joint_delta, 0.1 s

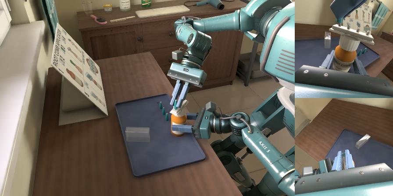R joints 74 29 -75 119 -126 70 41, 451 36 155, 46 50 -73, 74 -67 1, 11. L joints 31 38 -74 124 -28 -51 -108, 438 14 51, 84 -48 -25, -50 -87 0, 52. Torso joints 318. Base. Camera 608 638 637, -9 -80 -59, -99 14 -4

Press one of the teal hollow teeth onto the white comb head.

R498505501502504499497489 L500499497496502499498495
